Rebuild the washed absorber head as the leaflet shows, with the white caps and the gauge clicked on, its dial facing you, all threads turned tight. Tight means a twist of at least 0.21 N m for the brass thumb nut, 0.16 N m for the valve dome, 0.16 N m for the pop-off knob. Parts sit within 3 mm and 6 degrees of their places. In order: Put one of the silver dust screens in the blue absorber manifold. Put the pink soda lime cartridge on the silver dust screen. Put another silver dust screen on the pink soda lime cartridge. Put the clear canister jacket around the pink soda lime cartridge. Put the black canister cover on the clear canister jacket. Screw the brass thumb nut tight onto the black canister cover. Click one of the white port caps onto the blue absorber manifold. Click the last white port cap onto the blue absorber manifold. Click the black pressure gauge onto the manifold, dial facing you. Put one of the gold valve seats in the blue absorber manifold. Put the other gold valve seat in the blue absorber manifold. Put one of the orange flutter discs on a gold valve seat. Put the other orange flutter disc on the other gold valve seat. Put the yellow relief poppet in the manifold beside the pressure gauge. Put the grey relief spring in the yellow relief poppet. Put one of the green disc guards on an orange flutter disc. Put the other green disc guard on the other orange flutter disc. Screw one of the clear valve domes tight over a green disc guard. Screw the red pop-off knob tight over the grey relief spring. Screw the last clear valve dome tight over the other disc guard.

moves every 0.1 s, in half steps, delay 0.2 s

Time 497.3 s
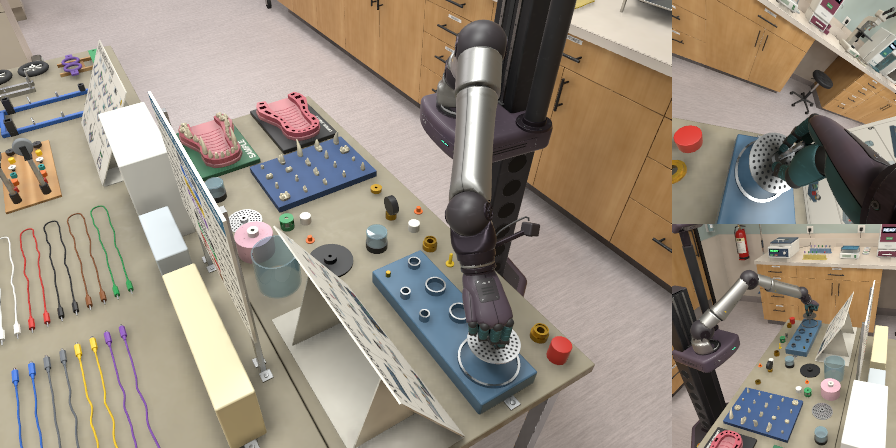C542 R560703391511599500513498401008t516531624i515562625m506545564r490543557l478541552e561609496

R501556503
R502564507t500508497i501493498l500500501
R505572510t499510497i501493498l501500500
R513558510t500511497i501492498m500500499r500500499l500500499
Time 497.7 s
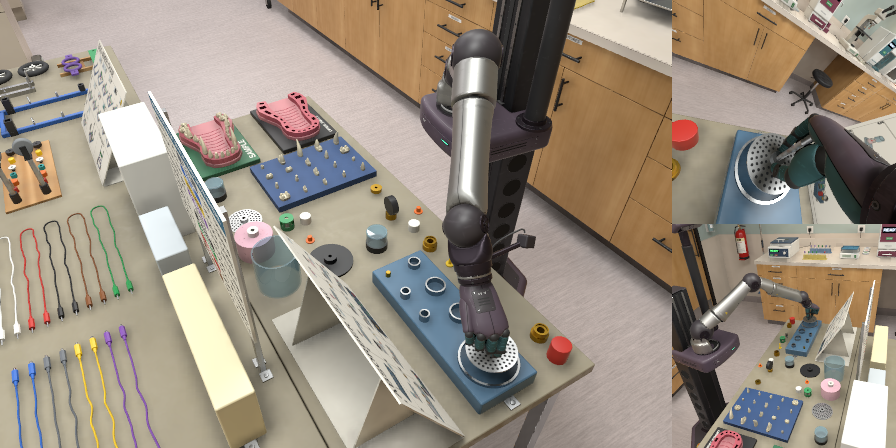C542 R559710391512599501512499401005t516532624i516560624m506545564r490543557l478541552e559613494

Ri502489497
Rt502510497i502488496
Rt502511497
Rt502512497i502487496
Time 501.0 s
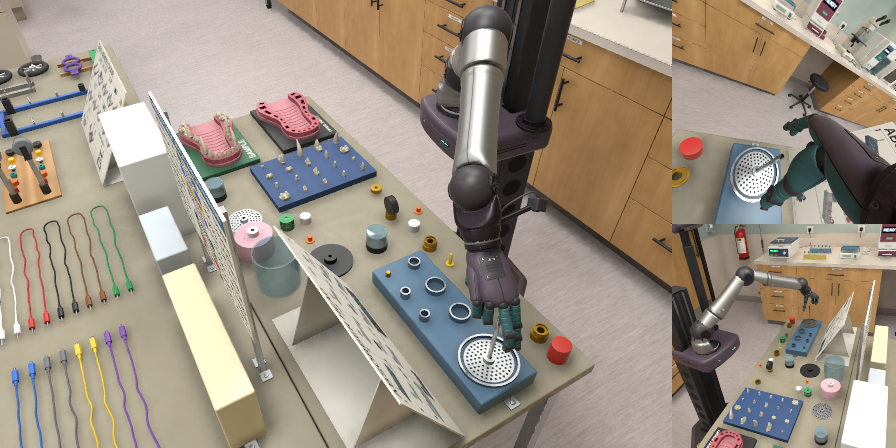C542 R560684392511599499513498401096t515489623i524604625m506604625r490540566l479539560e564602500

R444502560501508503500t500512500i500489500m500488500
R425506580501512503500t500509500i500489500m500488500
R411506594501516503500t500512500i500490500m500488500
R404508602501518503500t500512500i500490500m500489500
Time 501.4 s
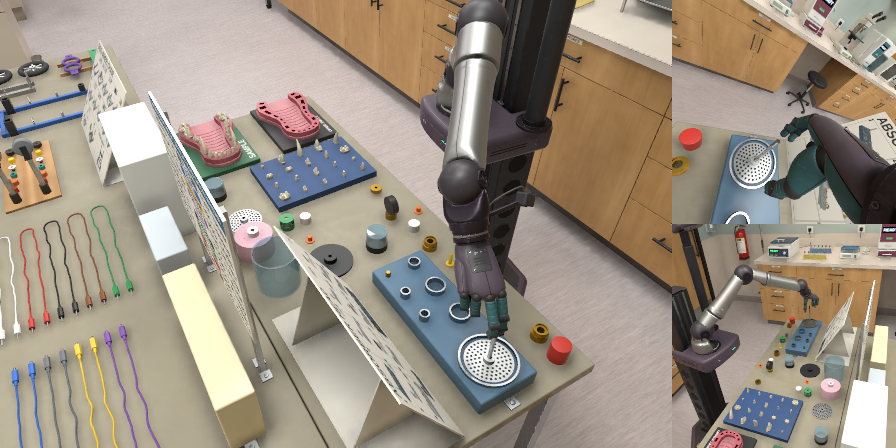C542 R551685401510599499508498400063t515507625i524585626m506585625r490540566l479539560e561597505

R399508604501518503500t500502500i500500499m500499500
R398508606501518503500t500506499i500497499m500497499r500500498l500500498
R398508606501520503500t500503500i500496500m500497500r499500500l499500500
R400510607501520503500l500500501e467468556
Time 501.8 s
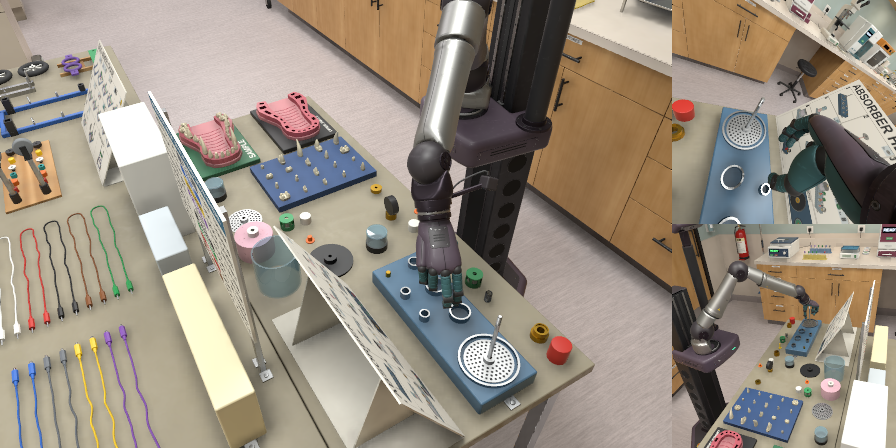C542 R535686417509600499498499400048t515516624i524579625m506578625r490540565l479539559e554589515

R401510605501520503500t500504500m500498500l500500501e471474553
R399510604501520503500t500501500
R396508601501520503500t500499500
R392508599501522503500
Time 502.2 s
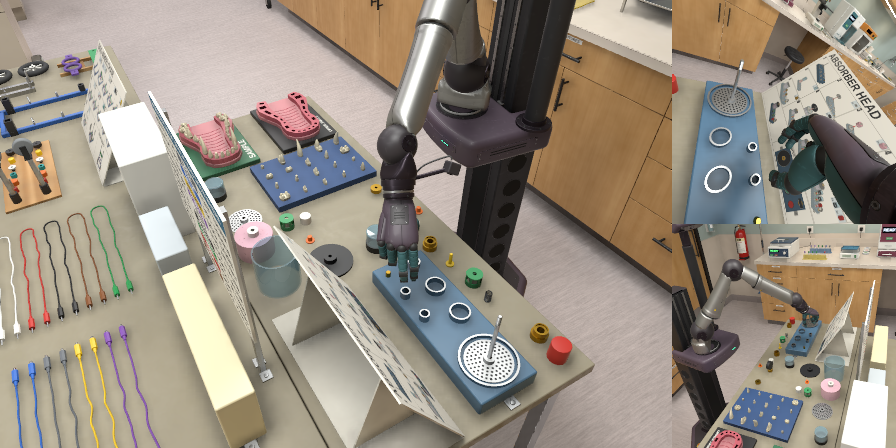C542 R520688431508600498488499401041t515519624i524576625m506575625r490540566l478539560e548585524

R390508594501522503500t500499500
R386508588502522505500
R380508582502520505500
R376508576503520503500
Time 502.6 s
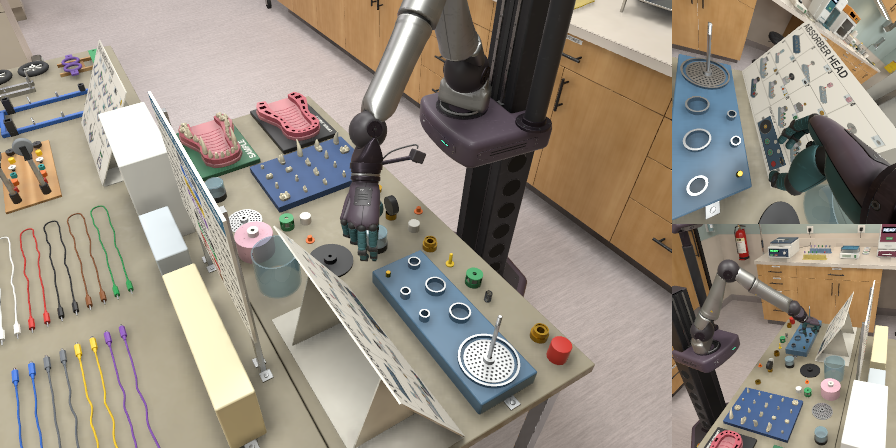C542 R502690446506600498476499403043t515518624i524576625m506575625r490540566l478539560e542583532

R373510571501522503500e460514510
R372508568501522503500
R372508568501520503500
R372508568503520503500
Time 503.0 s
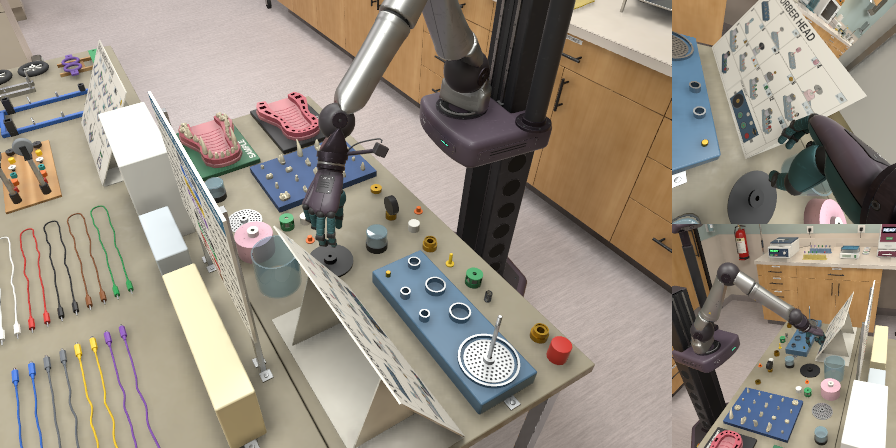C542 R482691458504600498464500407043t515518624i524576625m506575625r490540566l478539560e536585534

R372508568503520503500
R372508568502520505500
R372510568500520504500
R373514566501518503500
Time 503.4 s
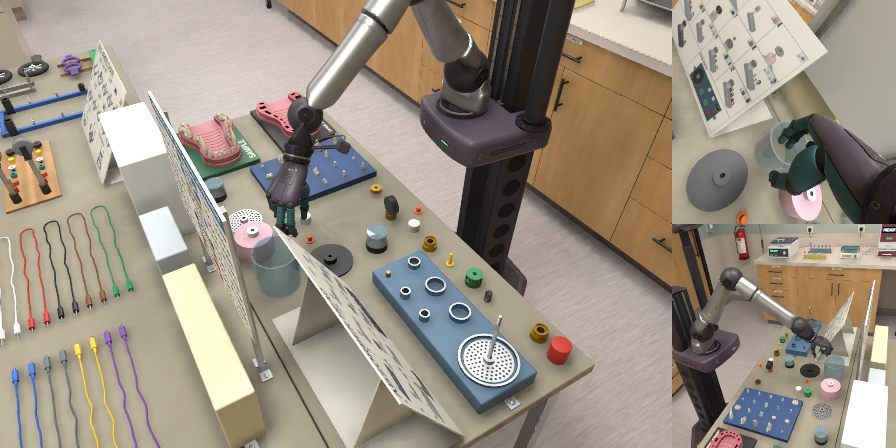C542 R458693470502600499453500412043t515518624i524576625m506575625r490540566l478539560e528589535

R381528563501518503500
R397542554501516503500
R428552541501512503500e453548494
R458554524501508503500
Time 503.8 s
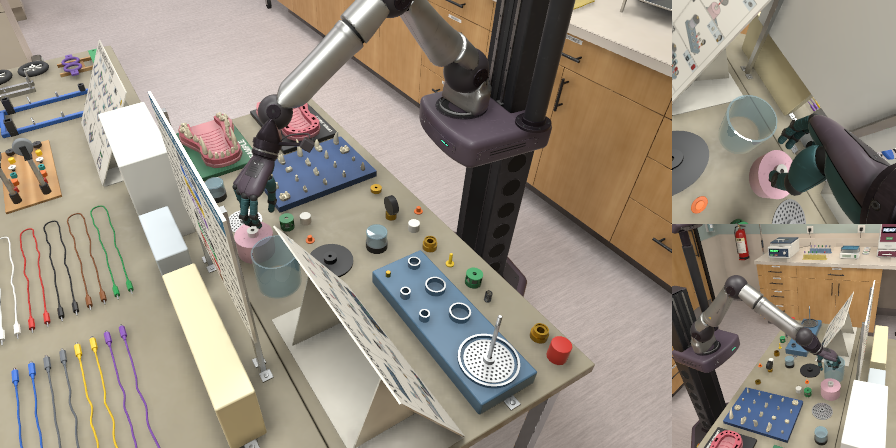C542 R439698479501600500445501417043t515518624i524576625m506575625r490540566l478539560e519596536

R483540511
hold
hold
hold
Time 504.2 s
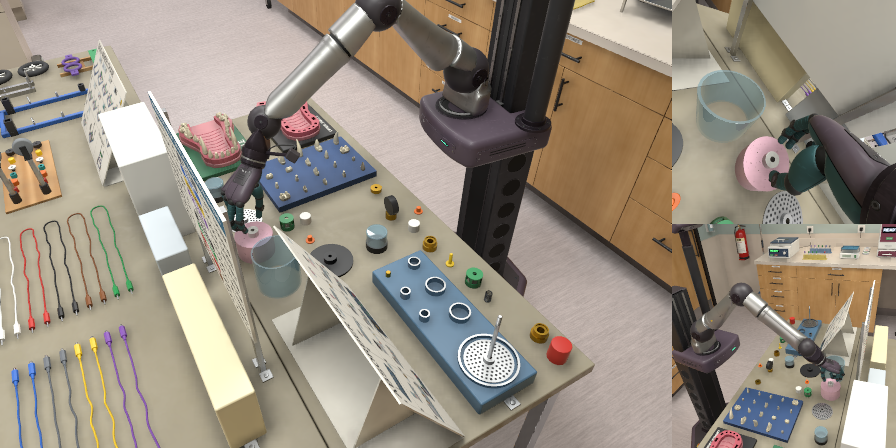C542 R436704481500600501443501418043t515518624i524576625m506575625r490540566l478539560e514601535

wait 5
R504508501498500499500
R504518501
R502528501
R501530503
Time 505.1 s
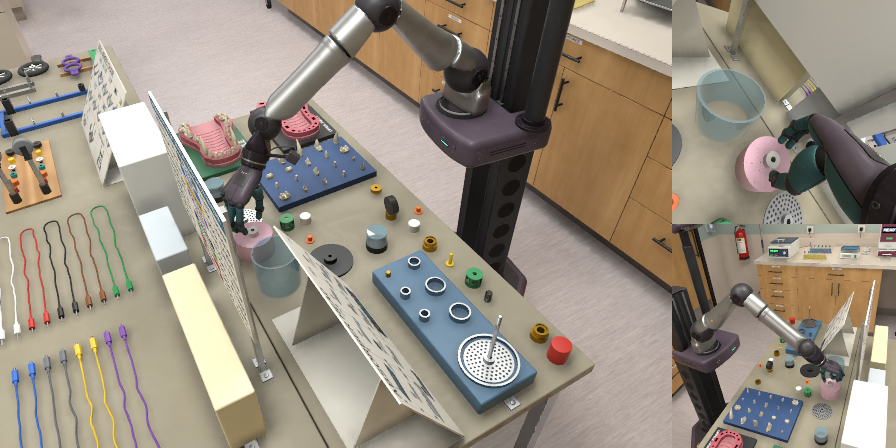C542 R436706481500600500443500418043t515518624i524576625m506575625r490540566l478539560e513601536

R501520503
R501510503
hold
hold
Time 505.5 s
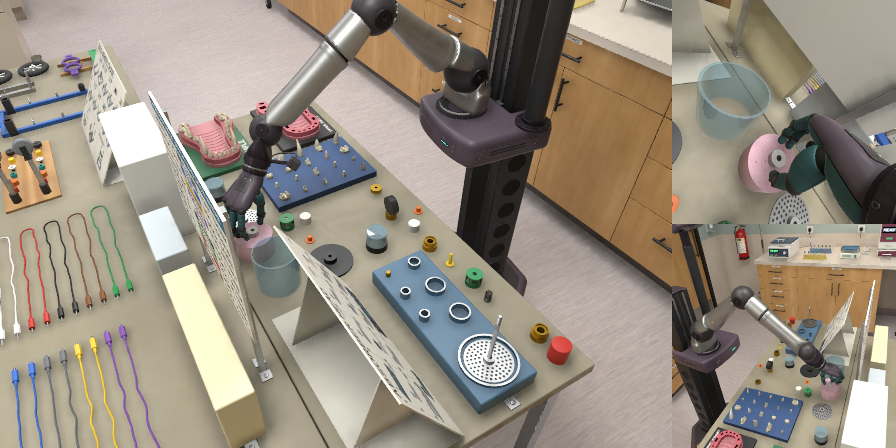C542 R436709481500600500443500418043t515518624i524576625m506575625r490540566l478539560e512603536

hold
R501502503t500505500i500495500m500496500
R501504503499502502500
R501504503t500505500i500495500m500496500
Rt500505500i500495500m501496500
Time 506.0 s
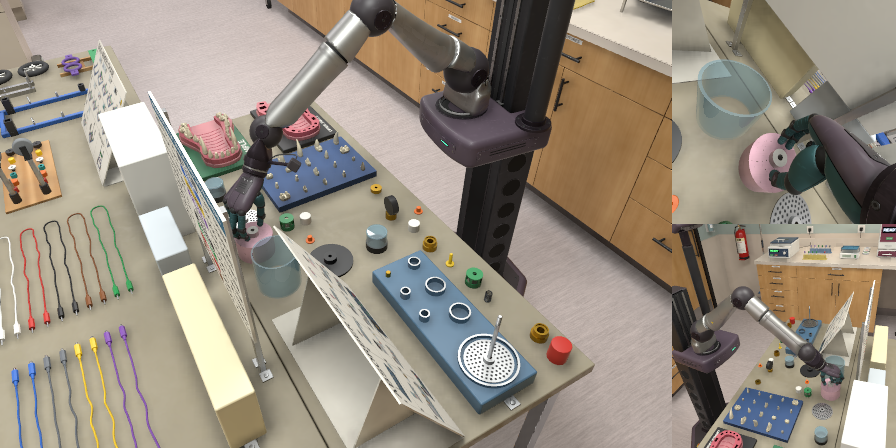C542 R436710481500600500443500418036t515521625i524572626m506572625r490540566l478539560e511604536

Rt500504500i500495500m501496500
Rt500505500i500494500m500496500
Rt500505500i500494500m500496500
Rt500505500i500494500m500496500
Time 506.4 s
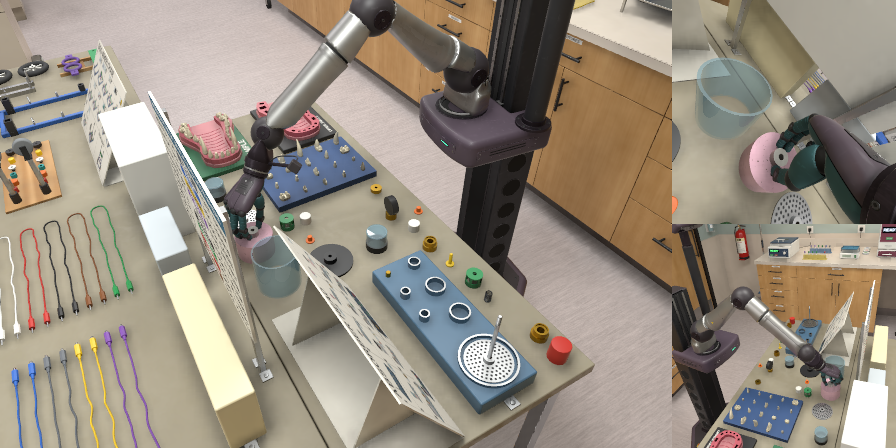C542 R436710481500600500442500419024t515527625i524565626m506567625r490540566l478539560e511604536

Rt500500499i500500499m500496500
Rm500495500
R501496503t501510498i499493499m500498499r500500499l501500499
R501490503t501518496i499490498m500496498r501500497l501500497
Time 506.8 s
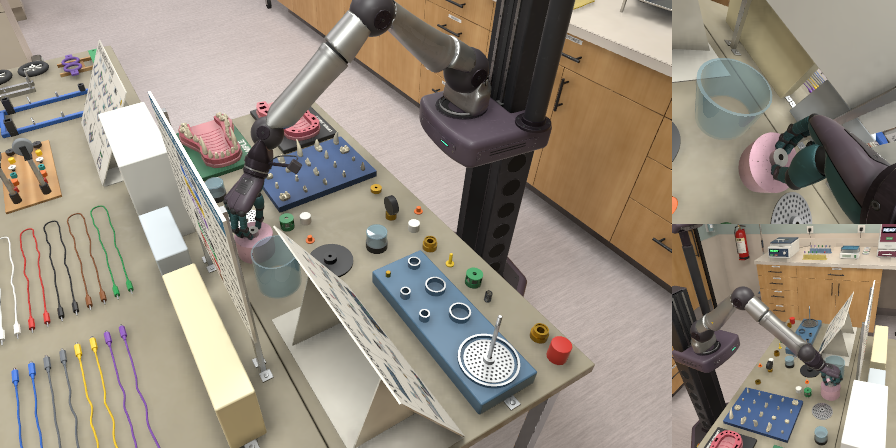C542 R436710481500600500442500419023t515526624i524565625m506564626r490540566l478539560e511604536

R501482503t501514497i499493498m500498498
R502476501t501514497i498492498m499495498r500500497l501500497
R502470501t502515496i498490497m499494497r500500497l501500497
R502470501t502517495i498489497m500493497r500500497
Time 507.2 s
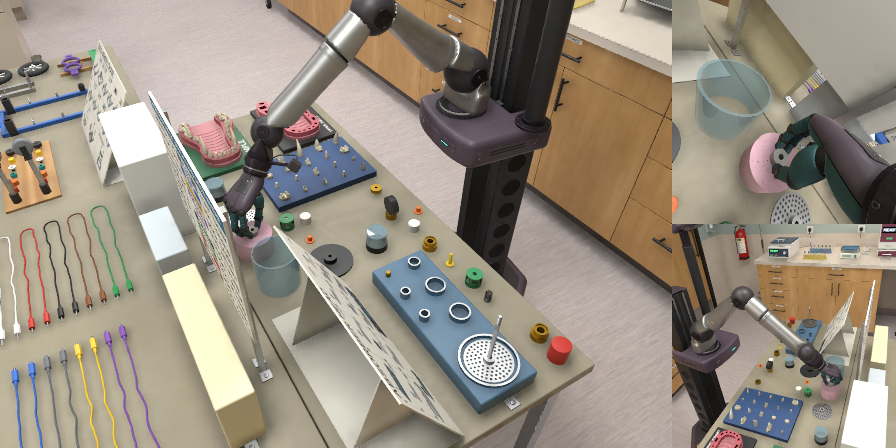C542 R436708481500600500442500419020t515529625i524564626m506564625r490540562l479539556e512603536

R501474503t503519494i498488496m500492497r500500497l500500498
Rt503521493i498487496m500491497r500500497l500500498
Rt503522493l500501498
Ri497486495r499501498
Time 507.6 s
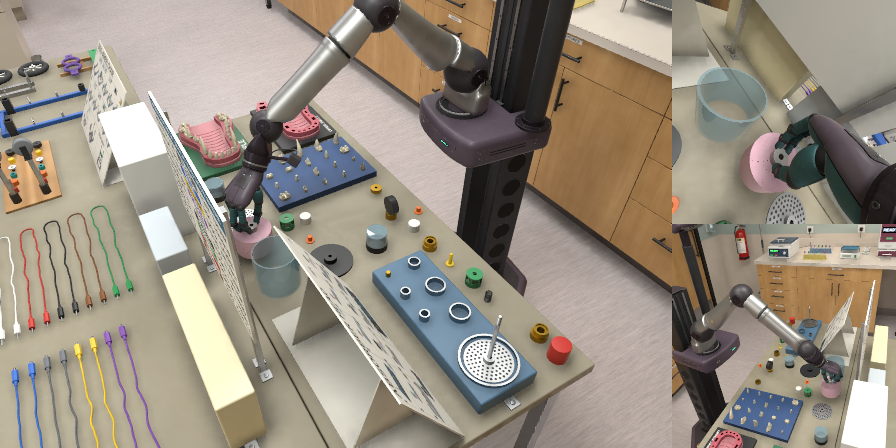C542 R436705481500600500442500419019t515529624i524563626m506564625r491540559l479539554e514601536

Rl500501499
hold
R501482503500498500500r500501499l500501499
R501460503500496500500
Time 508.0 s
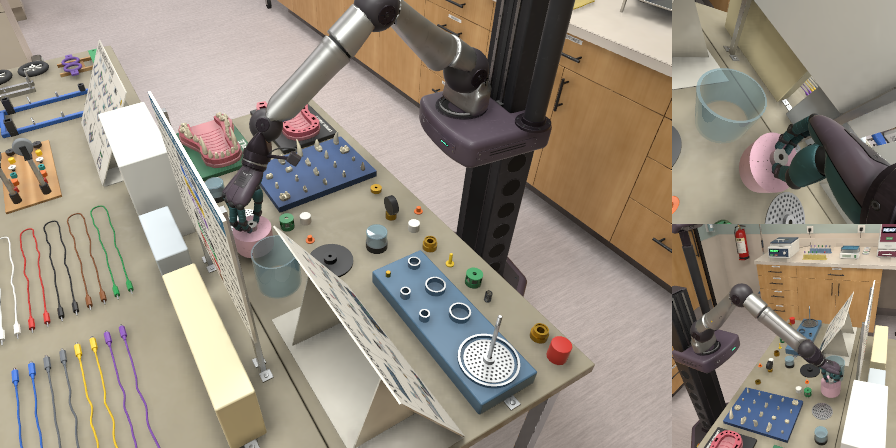C542 R436705481500600500442500418019t515529625i524563626m506563625r490541557l479540552e514601536

R502426501500492500500
R506394500500488500500r500502499l500501499
R519372497500484500500
R541366488500482500500e557446509
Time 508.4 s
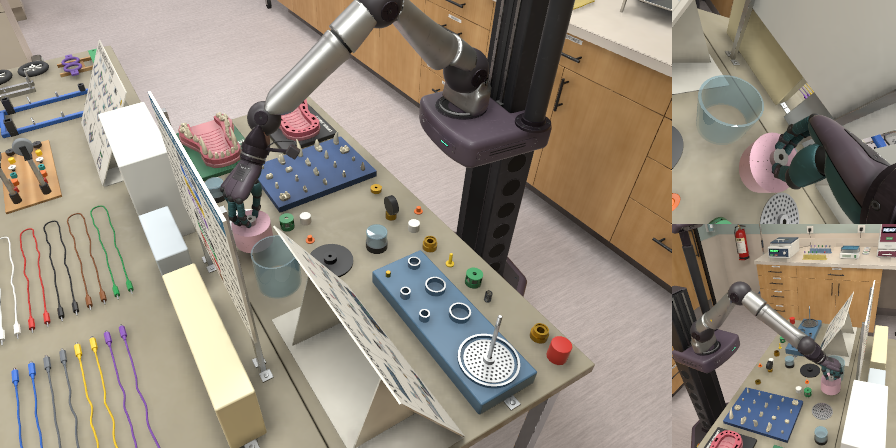C542 R436694480500600500446500416019t515529625i524563626m506563625r490542556l478542551e517597537

R572380477500480500500e565444508
R599404466499478497500e574442508
R622430458499478497500
R632450453499478497500
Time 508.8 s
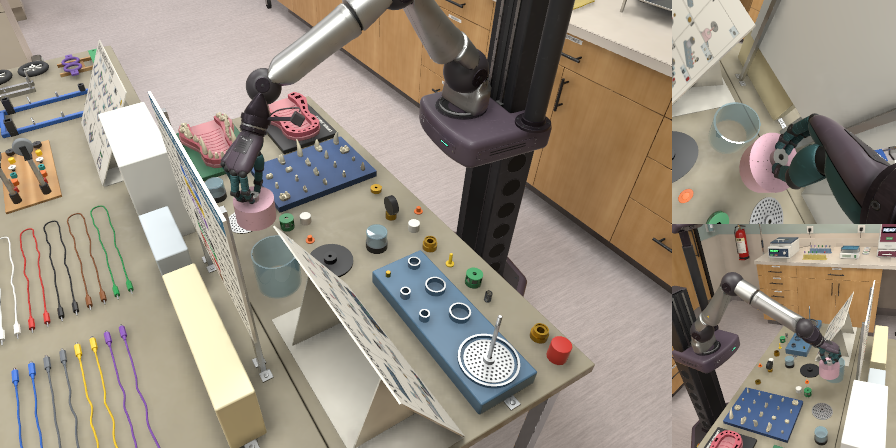C542 R447676476500600500456500410019t515529625i524563626m506563625r490543556l478542550e527588539

R638464449500478500500
R640470445500478500500
R637472440500476500500
R634474432498476499500
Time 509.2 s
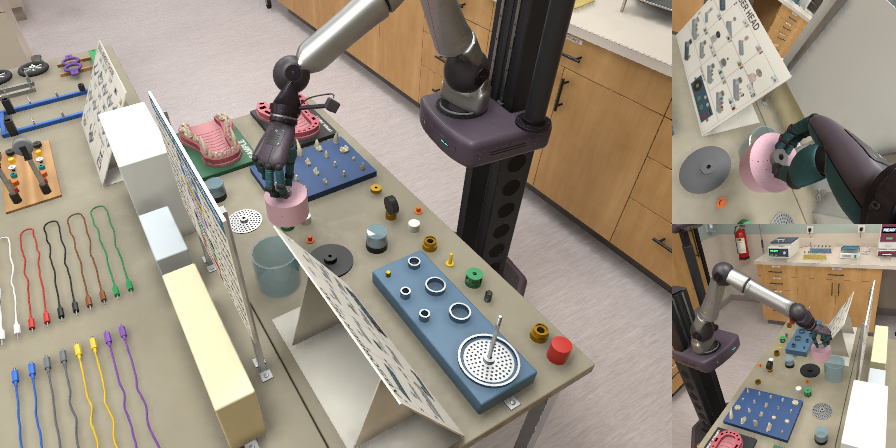C542 R467671469500600499465499406019t515529625i524563626m506563625r490543556l478542550e539580541

R629476424499476497500
R624480415499476497500
R619482409500476500500
R617482404500476500500
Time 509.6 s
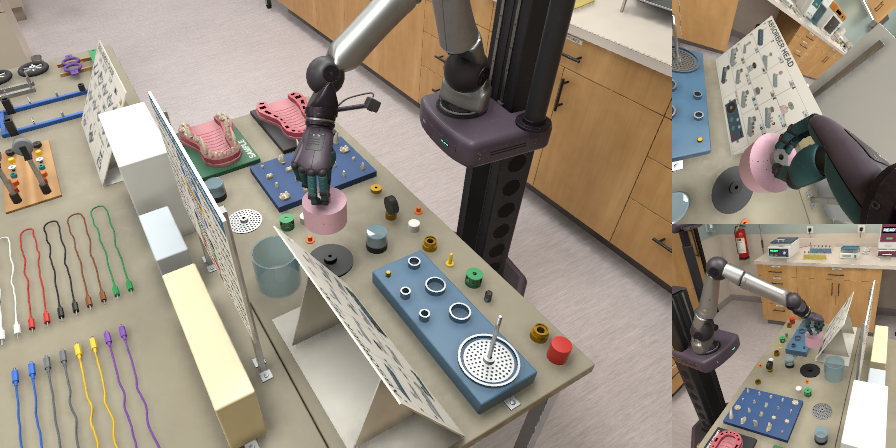C542 R488667457501600499478499402019t515529625i524563626m506563625r490543556l478542550e547577541

R615482403498476499500
R614484401498476499500e526512456
R614484401498478499500
R614484401498478499500
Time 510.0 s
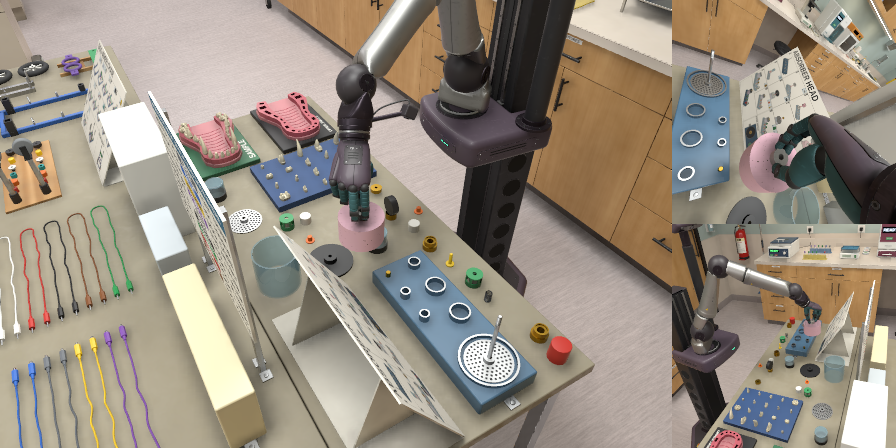C542 R506665441501600499492499400019t515529625i524563626m506563625r490543556l478542550e550578536

R614484401498478499500
R614484401498476499500
R614484401498478499500
R614484401498478499500
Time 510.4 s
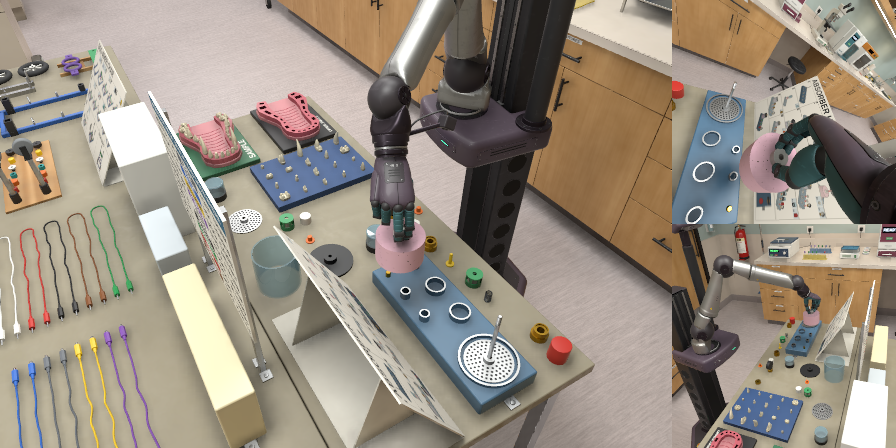C542 R527663422502600499506499400019t515529625i524563626m506563625r490543556l478542550e554581527

R613484403498480499500
R613484403498480499500
R611486404498480499500
R608490405497480501500
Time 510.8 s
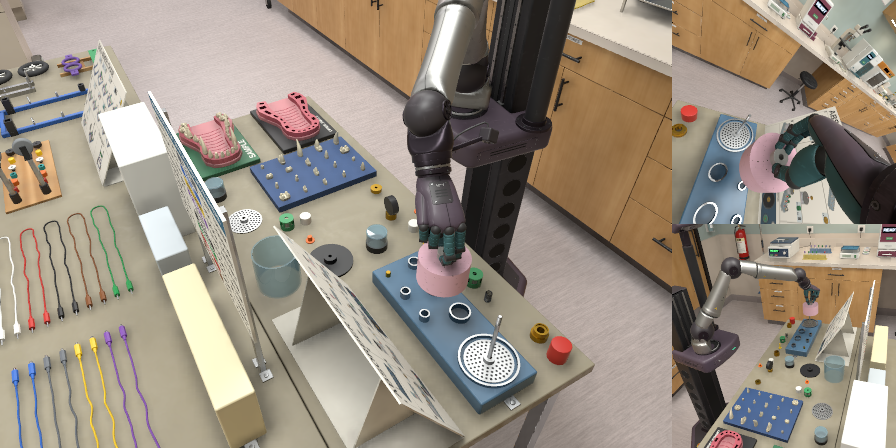C542 R542661408502600499516498401019t515529625i524563626m506563625r490543556l478542550e558587517

R592502420497484501500
R570518442498488499500
R543522467
R520516486
